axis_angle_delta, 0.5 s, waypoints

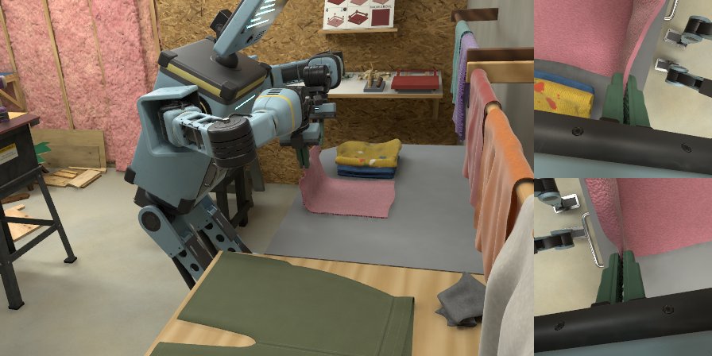R 381 -121 983, 5 22 -97, 100 4 6, 4. L 377 76 985, 7 -23 -97, -100 -5 -6, 3. Base. Camera 762 -1466 1512, -32 87 -38, 94 32 -7

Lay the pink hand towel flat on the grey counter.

right position: -1.8 -0.2 -1.7; rotation: 0.00 1.00 -0.01 3.7; gripper: 0.0
left position: -1.7 -0.1 -1.8; rotation: -0.02 1.00 0.02 3.6; gripper: 0.0
